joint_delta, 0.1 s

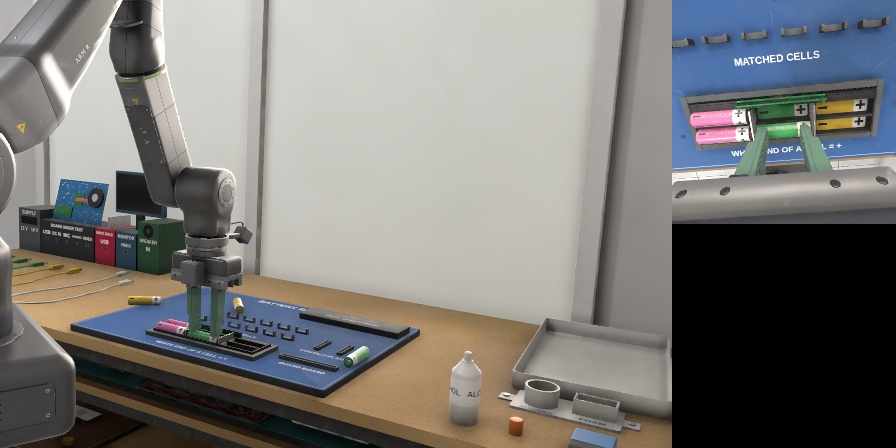R joints -30 52 103 0 25 7, 454 154 43, 0 0 -100, 40 -92 0, 35. Torso joints 529. Base. Camera -28 -804 368, 61 78 -14, 79 -61 5

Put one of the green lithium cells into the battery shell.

R502482502499516509499 B500500500
